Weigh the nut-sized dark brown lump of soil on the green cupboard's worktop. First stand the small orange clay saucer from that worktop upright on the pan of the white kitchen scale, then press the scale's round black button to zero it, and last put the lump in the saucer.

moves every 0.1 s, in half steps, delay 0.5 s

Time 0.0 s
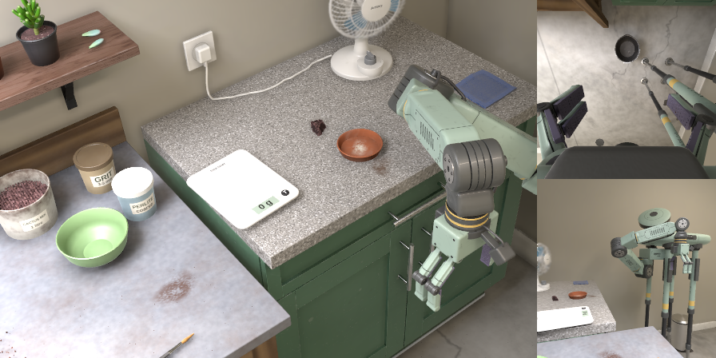C541 R558727440500600500582500557120e555697525

hold
R498500508
R496502520
R493506539
R488508561502500500500
R483510582503500503500
R482510596503500503500
R480512606505500503500e551508593
R479512610507500504500e563498592
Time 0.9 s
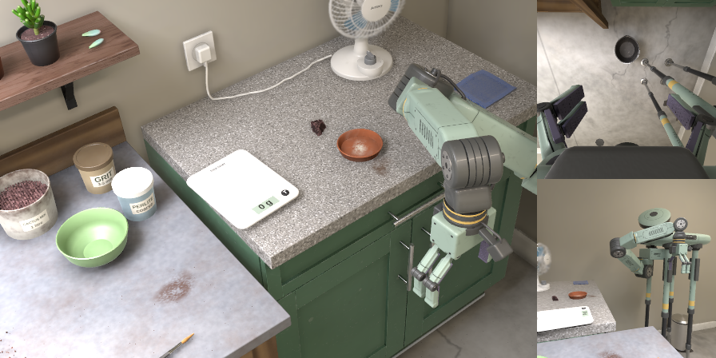C541 R557728443500600500582500557120e555697527

R479512610507500504500e574494589
R480514608507500504500e574500580
R480512608507500504500e582496574
R480512606507500504500e580500565
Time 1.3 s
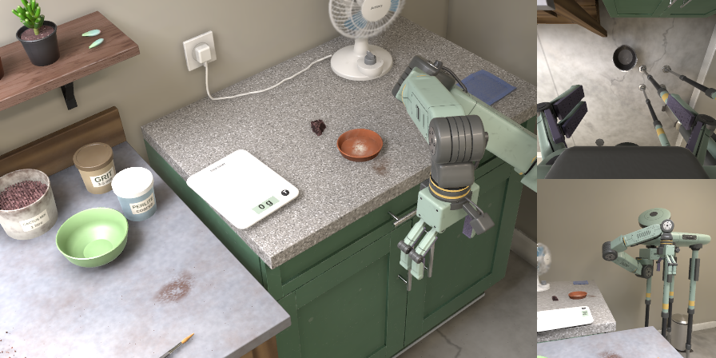C541 R554730461498600501582501557120e559702541

R480512606507500504500e585498558
R480512608507500504500e583502551
R480512606507500504500e583498541
R480512608507500504500e576508538
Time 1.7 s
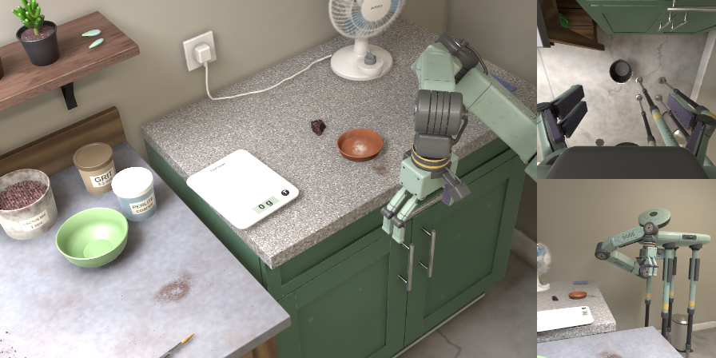C541 R550733484495600506582501557120e574702560

R480512608507502506500e577504532
R478514608507502506500e572502525
R478514608507500504500e561512522
R478514606507500504500e551520520
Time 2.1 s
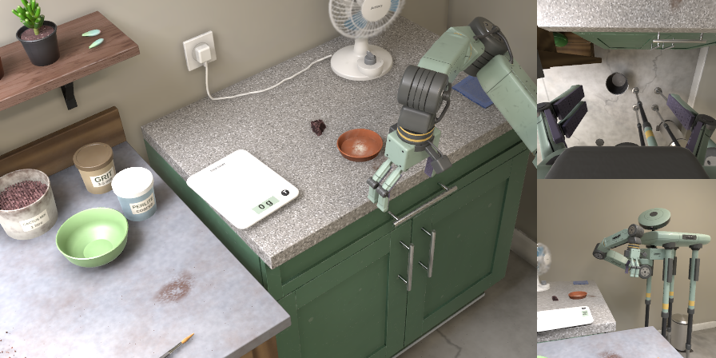C541 R545735507492599510582500558120e592703573

R480516606507500506500e559504513
R480516606507500506500e553502510
R481518604507500506500e539514511
R478522606507500504500
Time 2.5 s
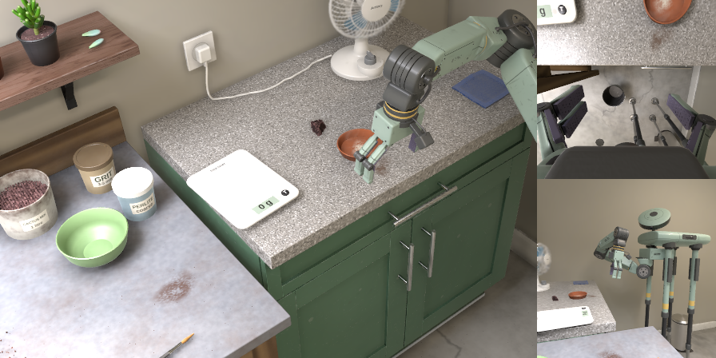C541 R541738531490598515582500557120e609704581

R479524604507500504500
R479528602507500506500
R479532592505500505500
R482536580503500503500
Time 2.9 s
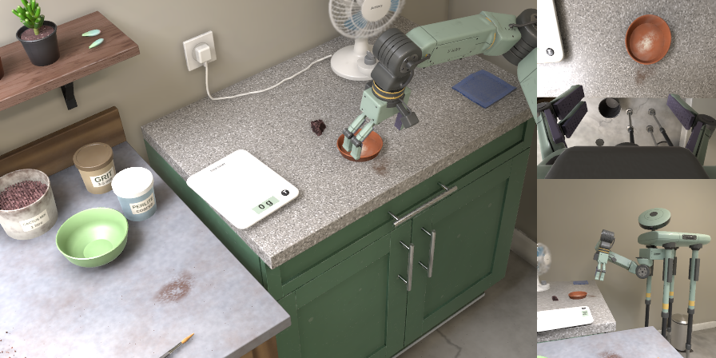C541 R536742557486597519582500557120e622708585

R488532555
R493530529
R496518509
R498508502
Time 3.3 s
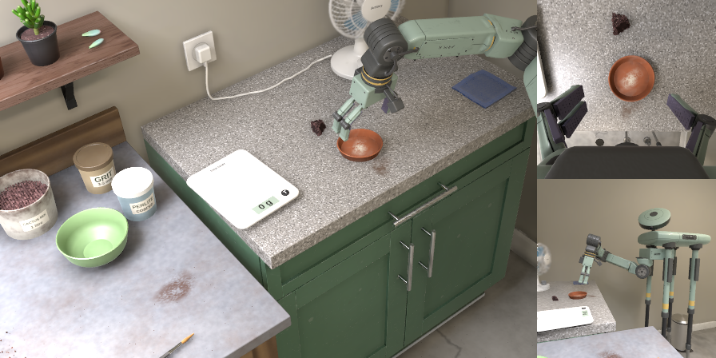C541 R533747576484596523582500557120e626712586

hold
hold
R500506492
R502514484
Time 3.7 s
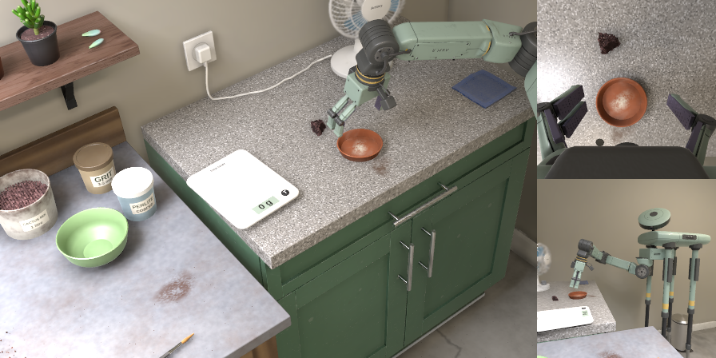C541 R531754587484596524582500557120e627717588

R506528475
R507540471
R505544479
R502538490
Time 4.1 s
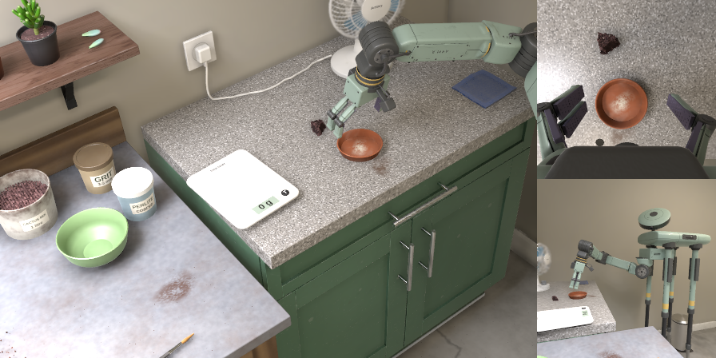C541 R531755587483596524582500557120e628717588

R501532496
R500524498
R500514500
hold
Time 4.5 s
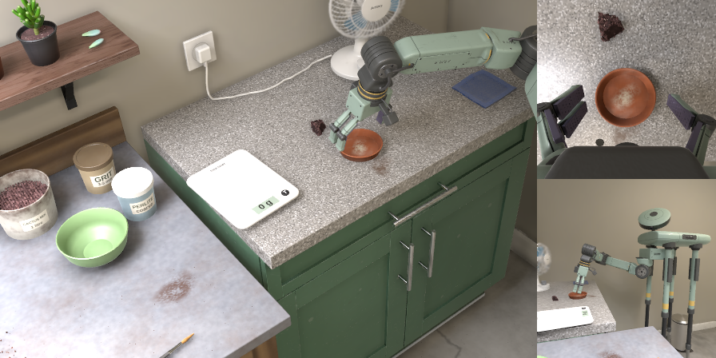C541 R532761581483596524582500557120e628719588

hold
R500498500500500500483
hold
hold
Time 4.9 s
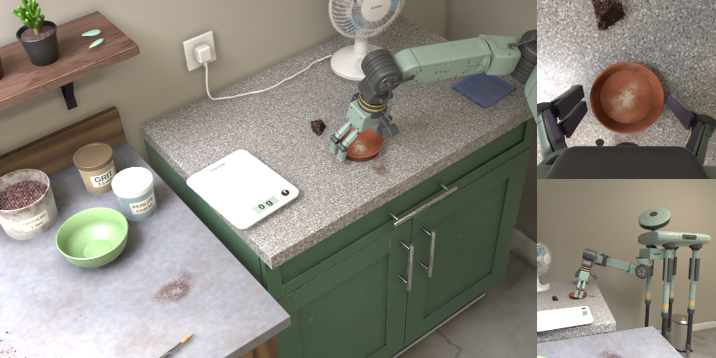C541 R532768580483596524582500557120e628722589

hold
hold
hold
hold
R500502500500500500495
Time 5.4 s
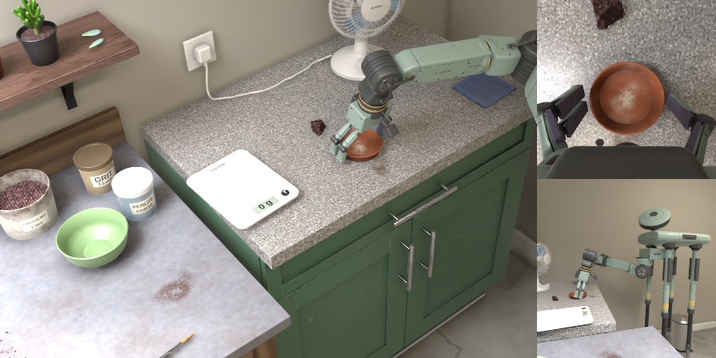C541 R532768581483596524582500557117e628722589

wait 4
R500490500
R498476500
R494454499e491482496
R487436495e481476494
R462432485
R434438475
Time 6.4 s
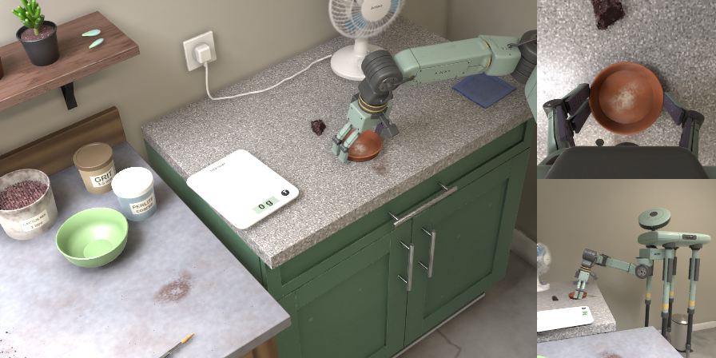C541 R532767580483596524582500557106e629722589

R413460466
R402480461
R400494461502500502500
R398498461
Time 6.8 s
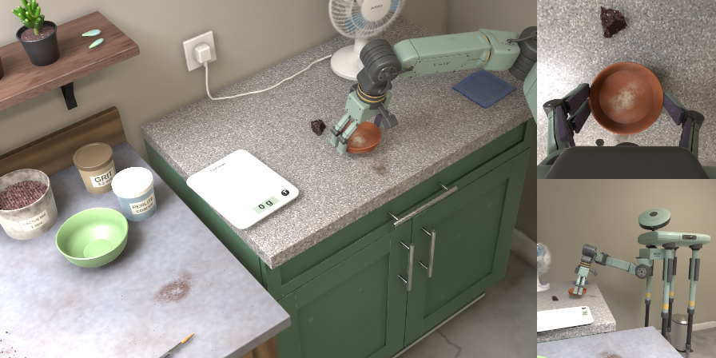C541 R531759580483596524582500557106e626719588

R400500461
R396500460
R396500462
R400502463
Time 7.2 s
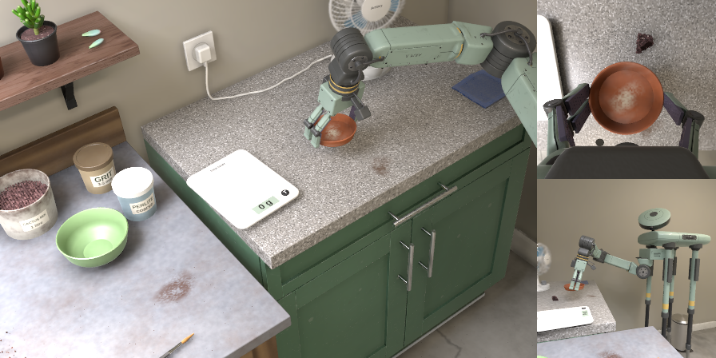C541 R514750574484596524582499557106e608713584

R402504463
R402510463
R415520468
R432528474
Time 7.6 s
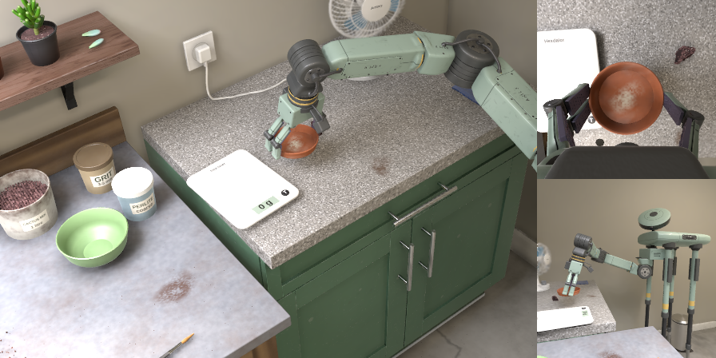C541 R492750566484596524582500557106e587711574

R458530484
R481526494
R494514501
hold
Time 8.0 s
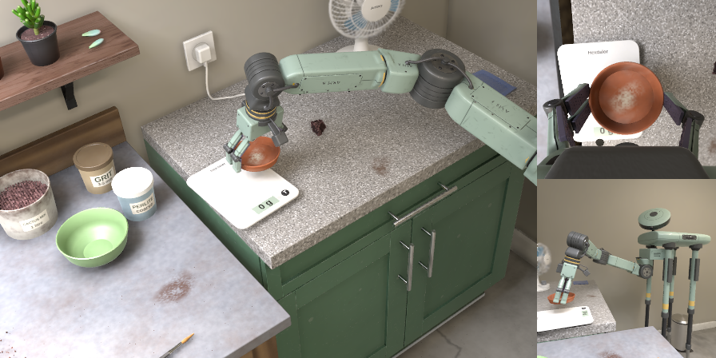C541 R471751558484596524582500557106e567713559

R502500500
hold
hold
R500506500
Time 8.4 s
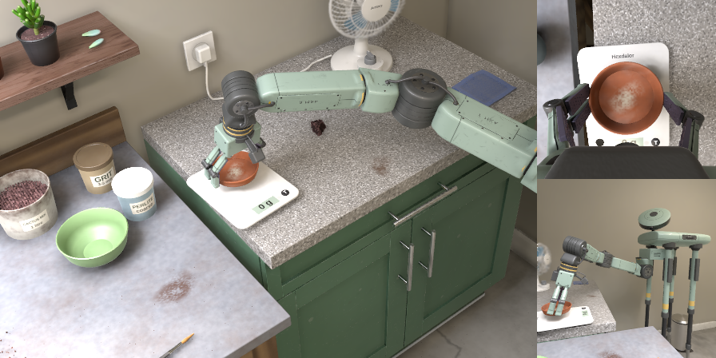C541 R460758554483596524582500557106e559716550

R502514500
R502520502
R502518502
R500514500
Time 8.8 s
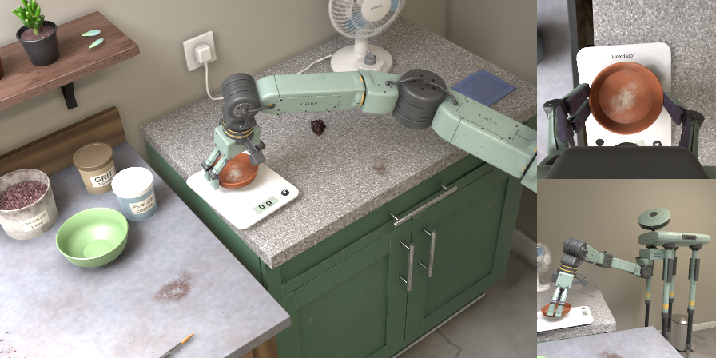C541 R460758554483596524582500557106e559717550

R500510500
hold
hold
R500504500500500500513
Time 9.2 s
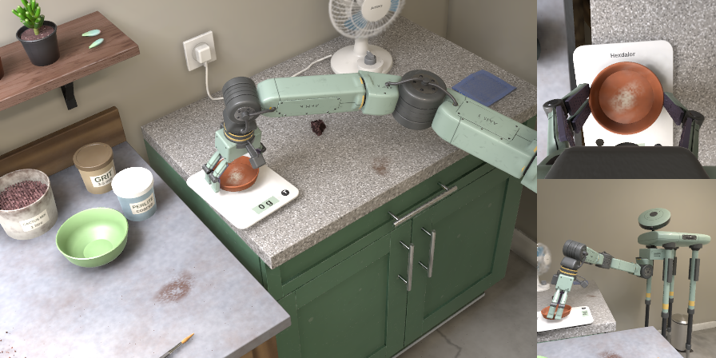C541 R461761554483596524582500557106e559718551

hold
hold
hold
hold
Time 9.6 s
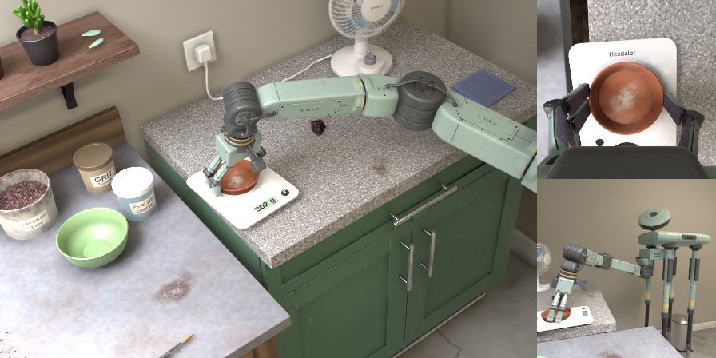C541 R461763554483595524582500557106e559719552

hold
hold
hold
R500490500
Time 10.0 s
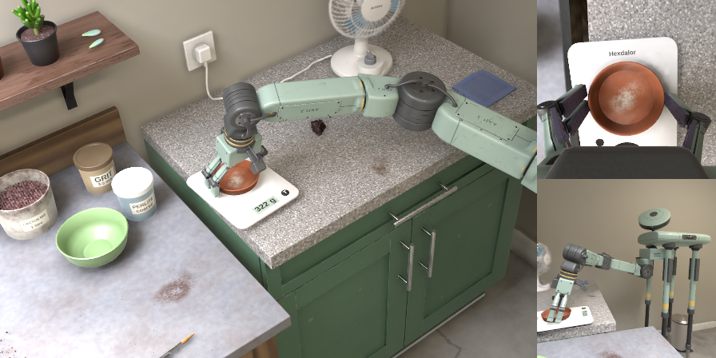C541 R461764554483595524582500557117e559719552

R502476500
R504456499
R509444496498500500460
R534444487495502497460
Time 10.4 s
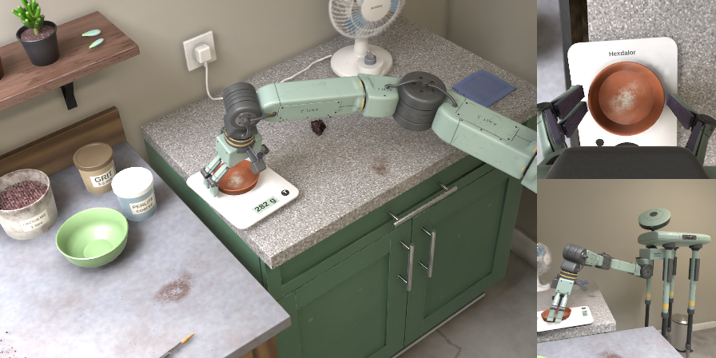C541 R461764554483595524582500557119e559719552

R564452482493504494460e535480537
R585476476493504494460
R590500475493504494460
R581516475493504494460
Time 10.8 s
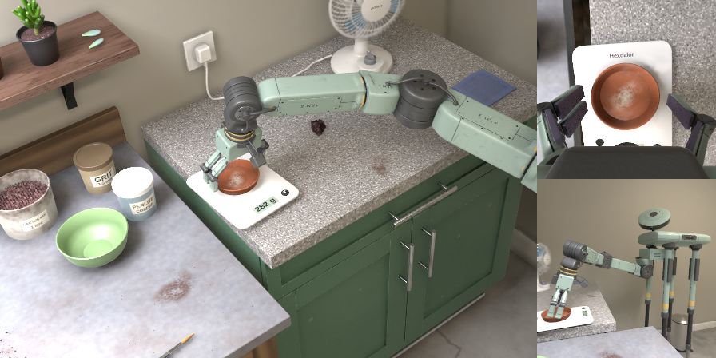C541 R461757554483596524582500557119e560715551

R566522480493502494460
R540526486495502495460
R518524494497502497460
R507516497498500498460
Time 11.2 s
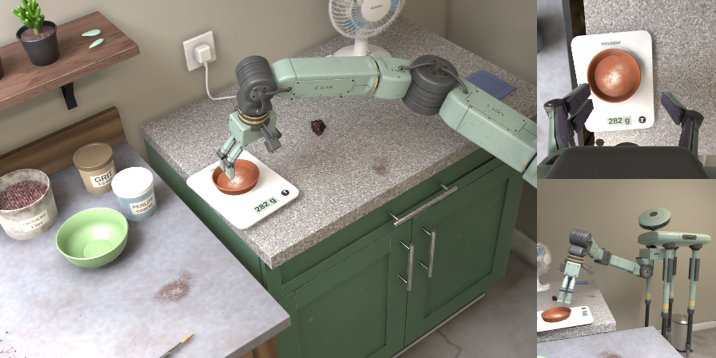C541 R473749550485597521583501556101e567712558

R502506500498500500460
R500500500500500500460
R500500500500500500462
hold
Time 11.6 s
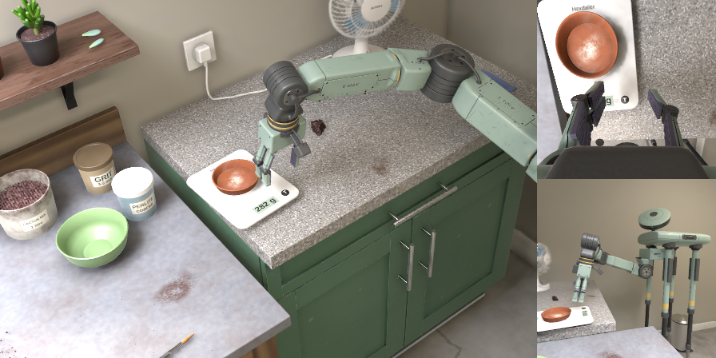C541 R486753546488598518584500554065e575714567

hold
hold
R500512498
R500524498
